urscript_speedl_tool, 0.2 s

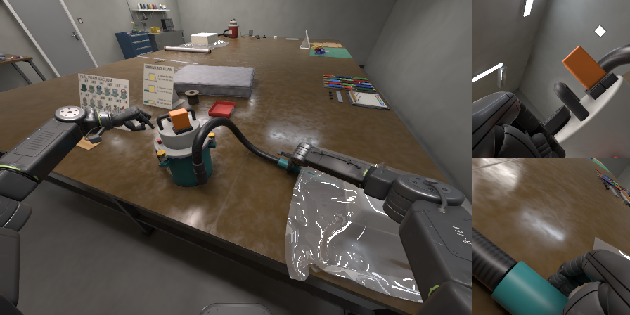R 253 551 525, -15 98 9, 50 0 87, 31, tips 13 15 104, 20 59 105, 5 57 105, -8 34 54, -18 33 49. L -313 315 502, 54 77 34, -65 64 -41, 0, tips 18 -37 68, 15 -40 104, 5 -37 62, -9 -34 56, -19 -33 50. Base. Head 0 43. Camera 568, 0 68 73, 100 0 0

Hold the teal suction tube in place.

speedl(in_tool([0.000, 0.000, 0.000, 0.00, 0.00, 0.00]), a=5) # right
rq_move(213) # right
set_thumb([0.003, 0.011, -0.008]) # right
set_index([0.000, -0.007, -0.003]) # right
set_middle([0.000, -0.008, -0.002]) # right
set_ring([0.000, 0.000, -0.007]) # right
set_little([0.003, 0.000, -0.007]) # right
speedl(in_tool([0.000, 0.000, 0.000, 0.00, 0.00, 0.00]), a=5) # left
rq_move(255) # left
set_thumb([0.000, 0.000, 0.000]) # left
set_index([0.000, 0.000, 0.000]) # left
set_middle([0.000, 0.000, 0.000]) # left
set_ring([0.000, 0.000, 0.000]) # left
set_little([0.000, 0.000, 0.000]) # left
set_base([0.000, 0.000, 0.00])
set_head([0.00, 0.00])
